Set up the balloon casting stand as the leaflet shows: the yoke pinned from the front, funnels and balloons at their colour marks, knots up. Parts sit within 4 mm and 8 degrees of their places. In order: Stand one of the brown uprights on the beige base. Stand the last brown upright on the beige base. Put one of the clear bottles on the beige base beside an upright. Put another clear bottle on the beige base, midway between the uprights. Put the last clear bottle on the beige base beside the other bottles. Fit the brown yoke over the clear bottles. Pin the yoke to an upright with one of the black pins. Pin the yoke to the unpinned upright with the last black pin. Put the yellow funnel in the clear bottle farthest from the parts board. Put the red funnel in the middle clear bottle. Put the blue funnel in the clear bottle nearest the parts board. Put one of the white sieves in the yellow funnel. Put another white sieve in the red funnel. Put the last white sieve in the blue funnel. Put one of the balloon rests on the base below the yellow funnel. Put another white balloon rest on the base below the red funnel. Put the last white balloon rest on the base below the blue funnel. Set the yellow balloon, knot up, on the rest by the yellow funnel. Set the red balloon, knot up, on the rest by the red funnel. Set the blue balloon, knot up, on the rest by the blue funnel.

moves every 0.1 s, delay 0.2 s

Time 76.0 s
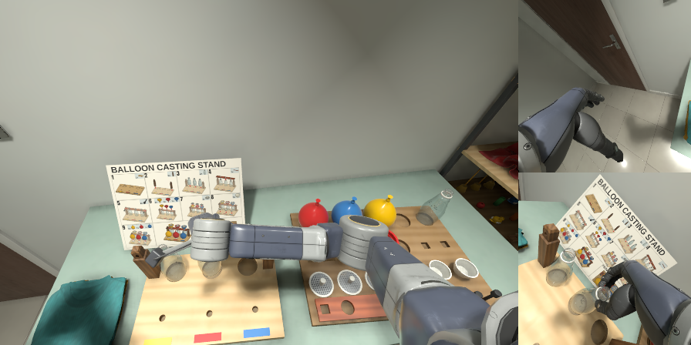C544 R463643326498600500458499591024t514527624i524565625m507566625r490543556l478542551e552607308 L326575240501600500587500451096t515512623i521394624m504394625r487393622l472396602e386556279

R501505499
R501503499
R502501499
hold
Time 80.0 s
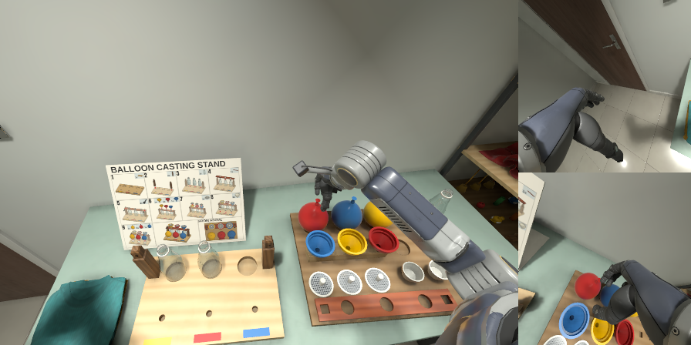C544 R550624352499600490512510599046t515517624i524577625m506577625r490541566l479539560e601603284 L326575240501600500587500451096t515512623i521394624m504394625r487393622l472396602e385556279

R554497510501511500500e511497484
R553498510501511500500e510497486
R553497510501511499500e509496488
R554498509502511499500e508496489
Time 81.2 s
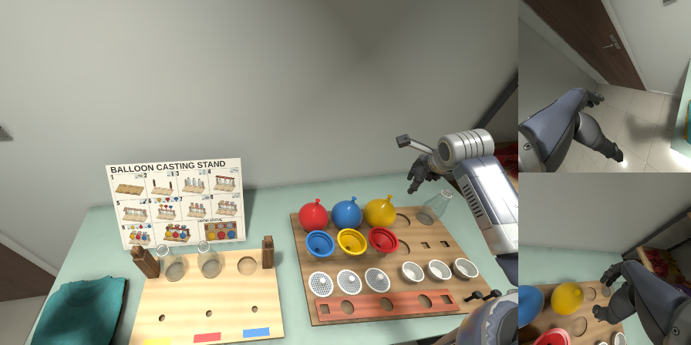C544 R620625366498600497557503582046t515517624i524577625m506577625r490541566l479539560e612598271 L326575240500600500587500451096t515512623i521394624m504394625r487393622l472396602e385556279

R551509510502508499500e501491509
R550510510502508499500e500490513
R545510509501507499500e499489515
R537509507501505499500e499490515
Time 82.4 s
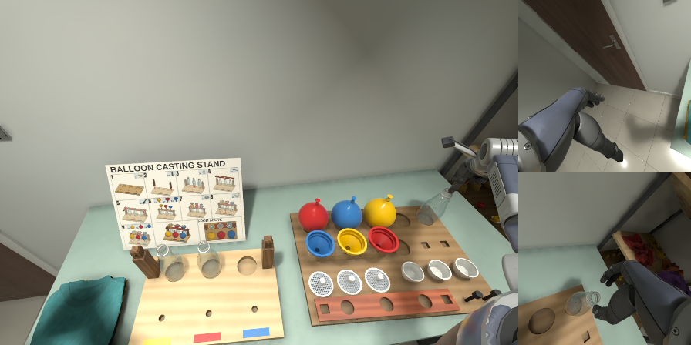C544 R657635374500600500572500569046t515517624i524577625m506577625r490541566l479539560e611590282 L326575240500600500587500451096t515512623i521394624m504394625r487393622l472396602e385556279

hold
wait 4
R499499499
R498499499
hold
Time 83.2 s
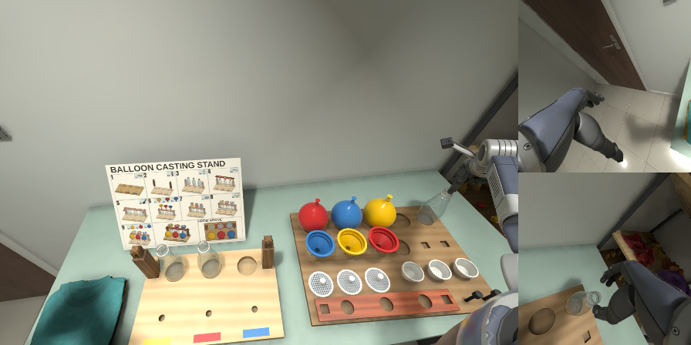C544 R657636374500600500572500569046t515517624i524577625m506577625r490541566l479539560e611590282 L326575240500600500587500451096t515512623i521394624m504394625r487393622l472396602e385556279

hold
R500500498
R500504498
R500510498
R500515498
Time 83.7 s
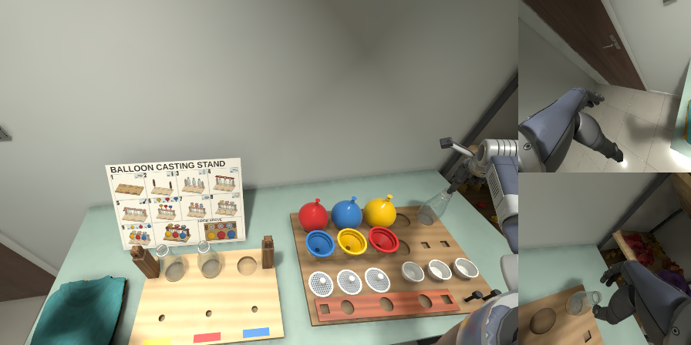C544 R657636374500600500572500569046t515517624i524577625m506577625r490541566l479539560e611591281 L326575240500600500587500451096t515512623i521394624m504394625r487393622l472396602e385556279

R499517499
R500514499
R500510499
hold
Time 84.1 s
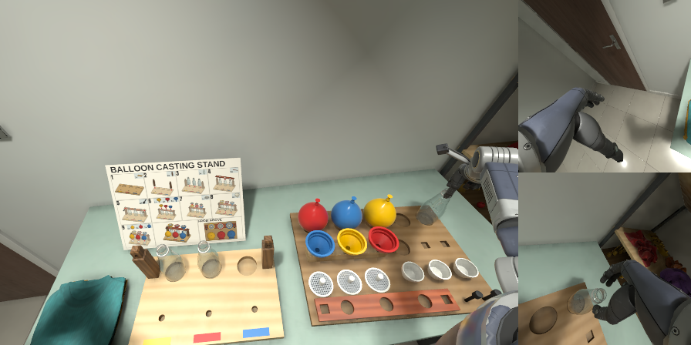C544 R657643373500600500572500569046t515517624i524577625m506577625r490541566l479539560e609593282 L326575240500600500587500451096t515512623i521394624m504394625r487393622l472396602e385556279

R499501499
hold
hold
Rt500504500i500497500m500496500
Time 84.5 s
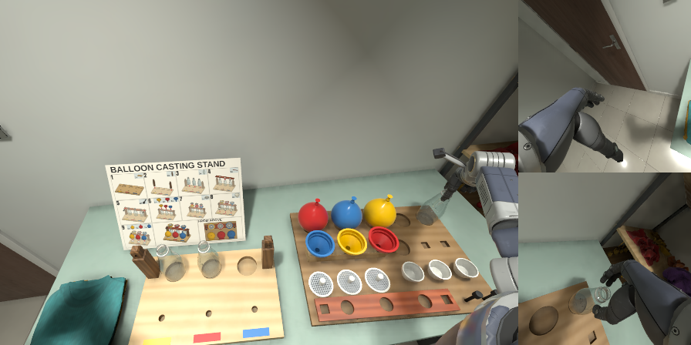C544 R657645373500600500572500569046t515517624i524577625m506577625r490541566l479539560e609594282 L326575240500600500587500451096t515512623i521394624m504394625r487393622l472396602e385556279

Rt500505500i500496500m500495500
Ri500496500m500495500
Rt500504500i500496500m500495500
Rt500503500i500496500m500495500
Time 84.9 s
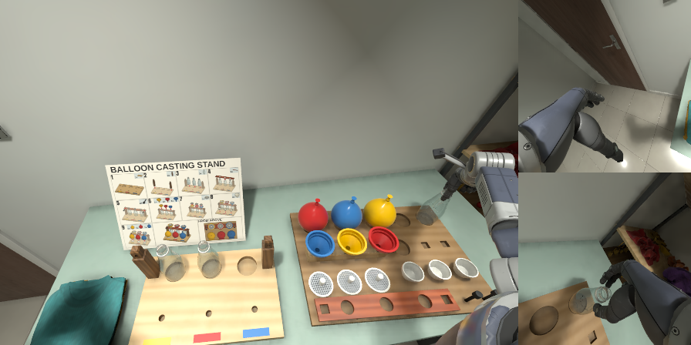C544 R657645373500600500572500569037t515521624i524573625m506573625r490541566l479539560e609594282 L326575240500600500587500451096t515512623i521394624m504394625r487393622l472396602e385556279

Rt500503500i500496500m500495500
Rt500503500i500496500m500495500
Rt500503500i500496500m500495500
Rt500499500i500496500m500501500
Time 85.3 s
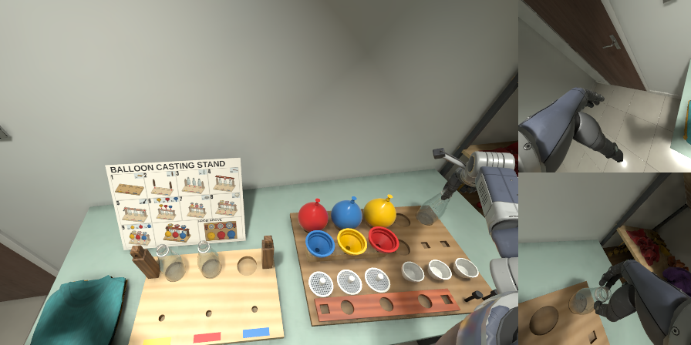C544 R657645373500600500572500569029t515524624i524568625m506567625r490541566l479539560e609594282 L326575240500600500587500451096t515512623i521394624m504394625r487393622l472396602e385556279

Ri500496500m500501500
Ri500498500
Rt500508499m500496499l500500499
Rt501513498i499498499m500493498r500500497l500500497
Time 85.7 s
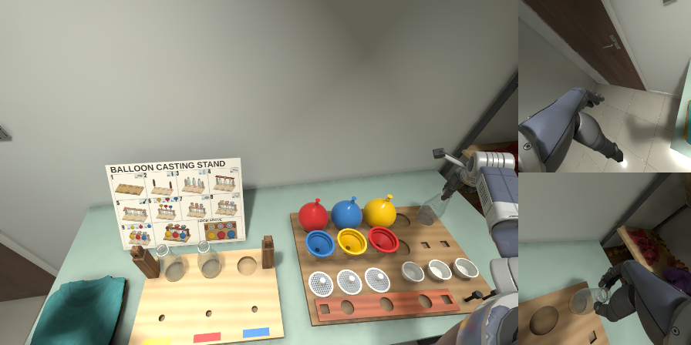C544 R657645373500600500572500569029t515522624i524564625m506567625r490541566l479539560e609594282 L326575240500600500587500451096t515512623i521394624m504394625r487393622l472396602e385556279

Rt501510498m500495498
R500498499t501509498i499496499m500495498r500500497l501500497
R500490499t500511498i500495499m500494498r500500497l501501498
R499479499500499500500t500512497i500494498l501501498
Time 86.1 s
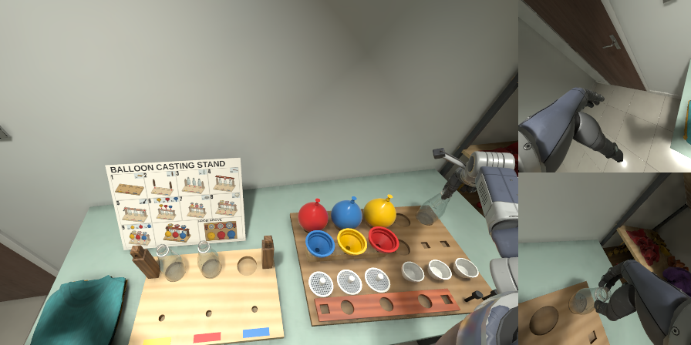C544 R657645373500600500572500569025t516526624i523565625m506565625r490540563l479539557e609594282 L326575240500600500587500451096t515512623i521394624m504394625r487393622l472396602e385556279

R491470501500498500500t500513497i499493498m500493498r500500497l500500498e506490498
R482465503500497500500m499492498l500500498e506490498
R474462504500495500500t501514497r499500497l500500498e505491499
R467461505500494500500t501516496i499493498m500491497l500501498e504491501
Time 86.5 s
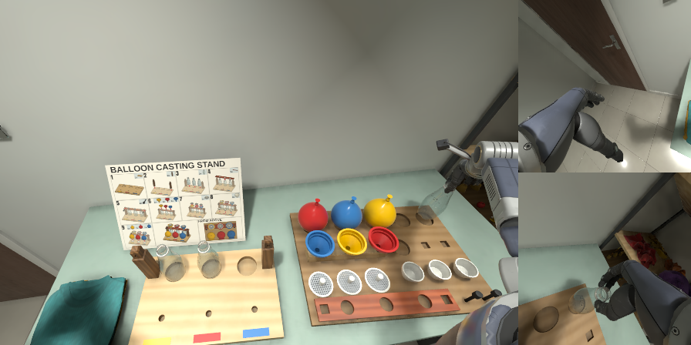C544 R653633374500600500570500571024t515526624i524564625m506565625r491540560l479540554e611591280 L326575240500600500587500451096t515512623i521394624m504394625r487393622l472396602e385556279

R463461506499493499500t501518495i499492498m500491496r500501498
R462462506499493499500i499491498m500490496l500501499
R462463505499493499500t501518495r500501499l500501499
R461464504498493499500r499501499
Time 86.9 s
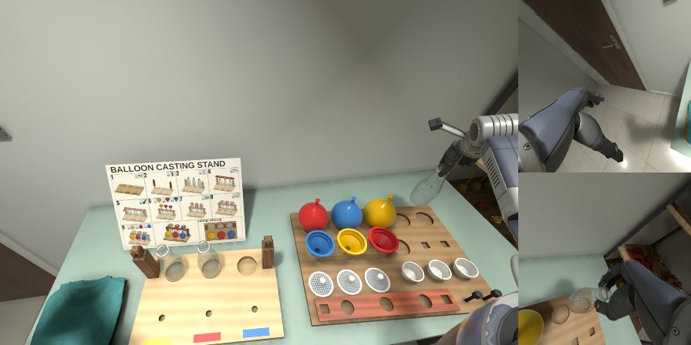C544 R637616377502600500563499578023t515526624i524564625m506564625r490541557l479541552e612587281 L326575240500600500587500451096t515512623i521394624m504394625r487393622l472396602e385556279

R459466502498492498500e500484511
R458467500498492498500e499485510
R457470496498492498500e498487510
R455474492498492498500e498489508
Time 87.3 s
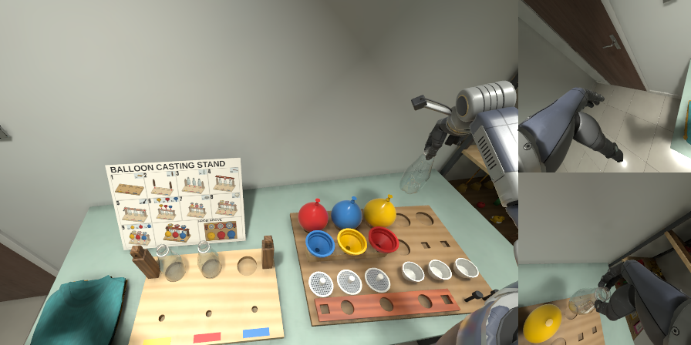C544 R620601379505600498554499584023t515526624i524564625m506564625r490542556l478542551e612581285 L326575240500600500587500451096t515512623i521394624m504394625r487393622l472396602e385556279

R452481488498491497500e498492507
R451486486499491497500
R450491488499491498500
R449494490499491498500
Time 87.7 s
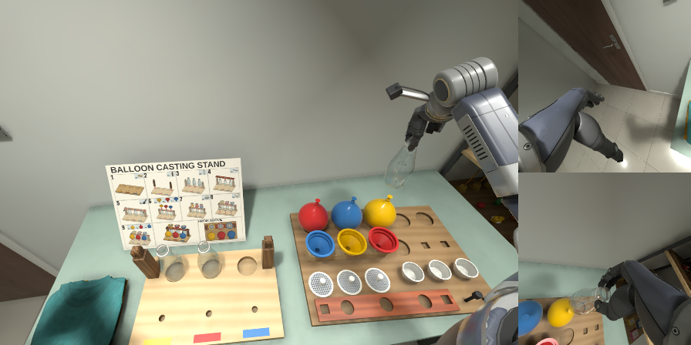C544 R599592374510599497542499591023t515526624i524564625m506564625r490542556l478542551e612578288 L326575240500600500587500451096t515512623i521394624m504394625r487393622l472396602e385556279

R448495493499491498500e489495517
R447495496499491498500e487492520
R447494498500491499500e483492523
R448494499500491499500e480493524
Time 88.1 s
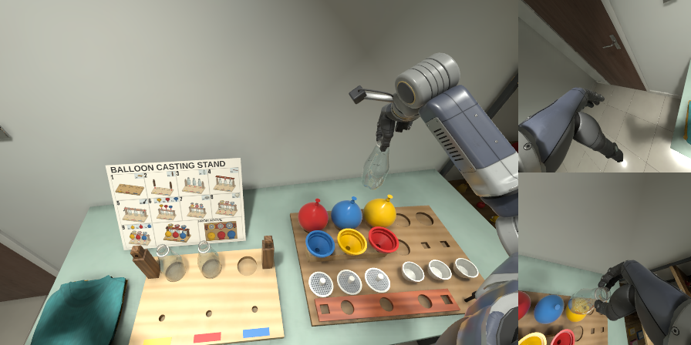C544 R576590372514599497529498596023t515526624i524564625m506564625r490542556l478542551e607576295 L326575240500600500587500451096t515512623i521394624m504394625r487393622l472396602e385556279

R449493500500491499500e478492524
R448494500500491500500e477493523
R448495500500491501500e475495522
R449496499500491502500e473495521
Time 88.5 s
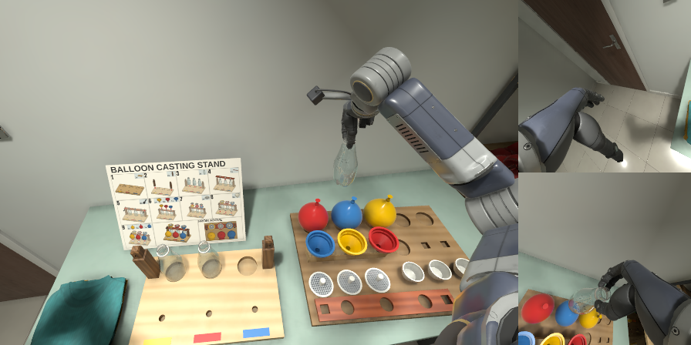C544 R553587372516599500516498599023t515526624i524564625m506564625r490542556l478542551e598573305 L326575240500600500587500451096t515512623i521394624m504394625r487393622l472396602e385556279

R449496499501491502500e473495519
R449498498501492502500e472494518
R449499497500492503500
R449501495500492503500
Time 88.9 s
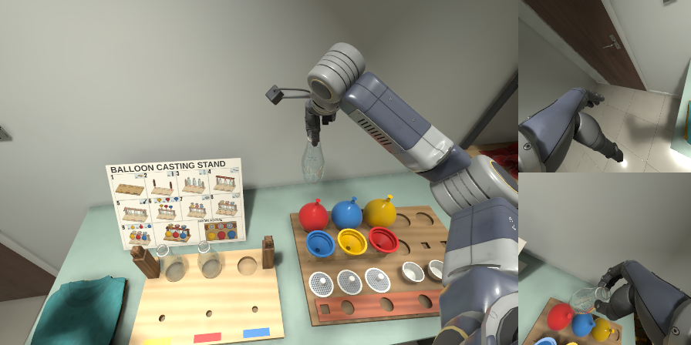C544 R530586372514599502503498600023t515526624i524564625m506564625r490542556l478542551e586570314 L326575240500600500587500451096t515512623i521394624m504394625r487393622l472396602e385556279

R450504492500492503500
R452509489500492504500e473504509
R455514484499492504500e477507506
R459519479499493504500e479512504
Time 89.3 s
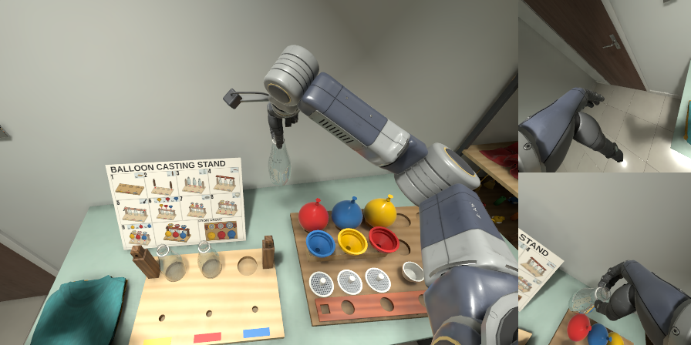C544 R507588369509600503491498600023t515526624i524564625m506564625r490542556l478542551e573571320 L326575240501600500587500451096t515512623i521394624m504394625r487393622l472396602e385556279

R467526473499493503500e487519500
R476531469499493503500e493522497
R484534466499494503500e500525494
R491537464499495503500e504527491
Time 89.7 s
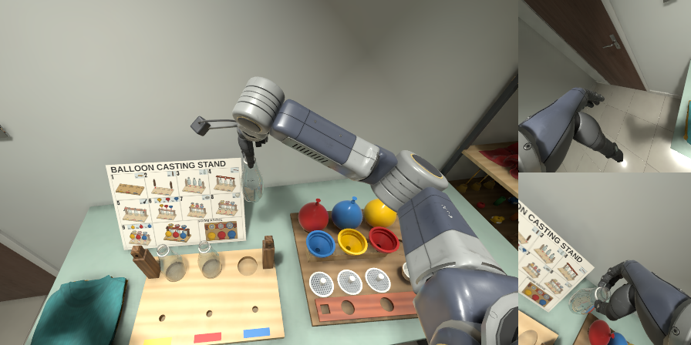C544 R491600359504600502480499598023t515526624i524564625m506564625r490542556l478542551e567578320 L326575240501600500587500451096t515512623i521394624m504394625r487393622l472396602e386556279

R496538464499497503500e506527489
R500538464499498502500
R503537465499499501500
R505536467
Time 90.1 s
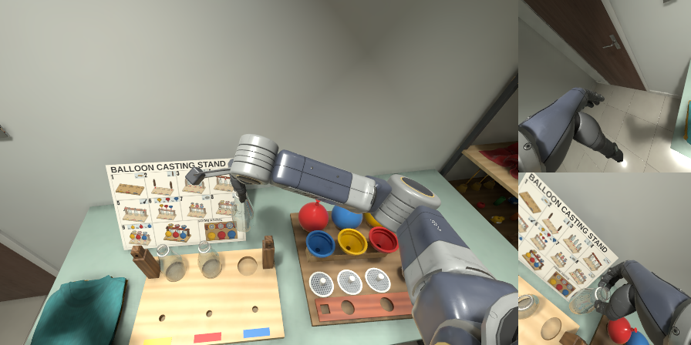C544 R488616343501600501475499597023t515526624i524564625m506564625r490542556l478542551e569590315 L326575240500600500587500451096t515512623i521394624m504394625r487393622l472396602e385556279

R506531471499500500500e508519487
R506525477e508513489
R505519484e506511491
R504514490e504508494
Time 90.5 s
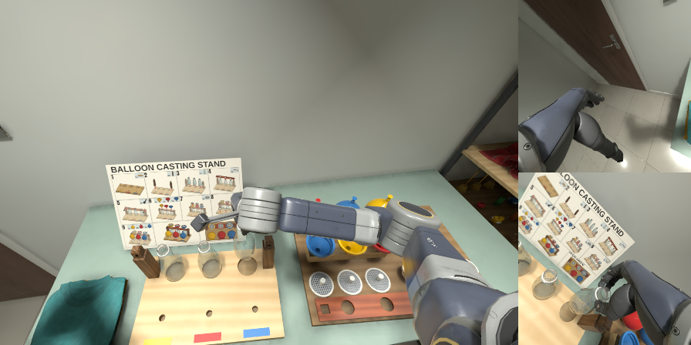C544 R490630331500600500474500597023t515526624i524564625m506564625r490542556l478542551e573599309 L326575240501600500587500451096t515512623i521394624m504394625r487393622l472396602e385556279

R503510495
R502508498
R501506499
R501504500
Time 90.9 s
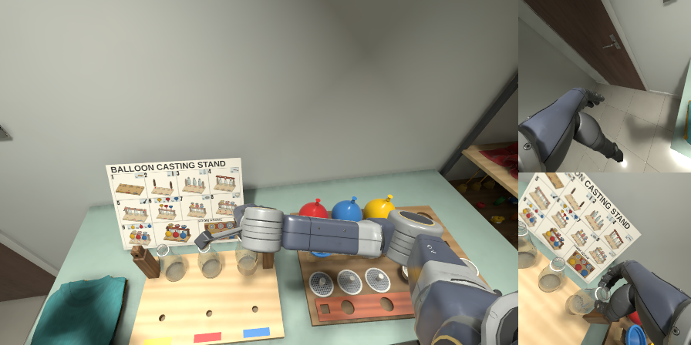C544 R490636328500600500474500597023t515526624i524564625m506564625r490542556l478542551e574602307 L326575240501600500587500451096t515512623i521394624m504394625r487393622l472396602e385556279

hold
hold
hold
hold
hold
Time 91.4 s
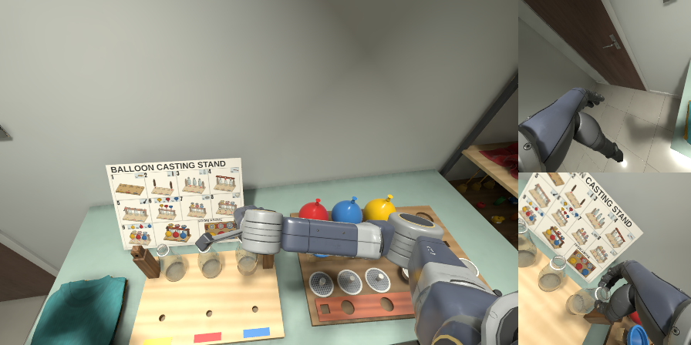C544 R490637328500600500474500597023t515526624i524564625m506564625r490542556l478542551e574602307 L326575240501600500587500451096t515512623i521394624m504394625r487393622l472396602e385556279

hold
hold
R502500499
R503500499
R502499499
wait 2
R501500499
